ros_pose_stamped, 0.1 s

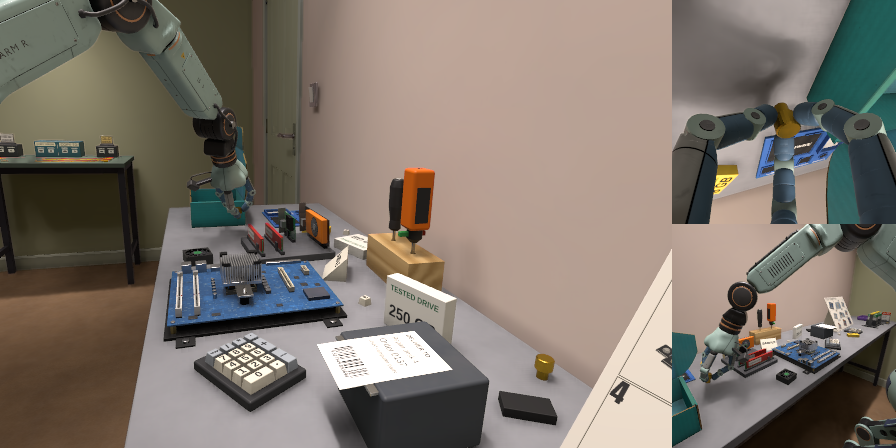R 404 562 62, 22 39 -89, 26 86 44, 17, tips 0 -15 146, 16 8 146, -15 8 146. Base. Camera 293 -525 303, 33 91 -25, 94 -33 4
pose: {position: {x: 0.4039, y: 0.5618, z: 0.0619}, orientation: {x: 0.153, y: 0.961, z: 0.218, w: 0.081}}
gripper: {position: 0.0171}
thumb: {thumb_x: 0.0000, thumb_y: -0.0151, thumb_z: 0.1460}
index: {index_x: 0.0156, index_y: 0.0085, index_z: 0.1457}
middle: {middle_x: -0.0146, middle_y: 0.0084, middle_z: 0.1462}
base: {forward: 0.0000, left: 0.0000, turn_left: 0.000}

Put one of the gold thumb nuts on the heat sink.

pose: {position: {x: 0.4023, y: 0.5546, z: 0.0678}, orientation: {x: 0.177, y: 0.959, z: 0.211, w: 0.072}}
gripper: {position: 0.0025}
thumb: {thumb_x: 0.0000, thumb_y: -0.0078, thumb_z: 0.1428}
index: {index_x: 0.0059, index_y: 0.0034, index_z: 0.1408}
middle: {middle_x: -0.0040, middle_y: 0.0031, middle_z: 0.1410}
base: {forward: 0.0001, left: 0.0000, turn_left: 0.000}
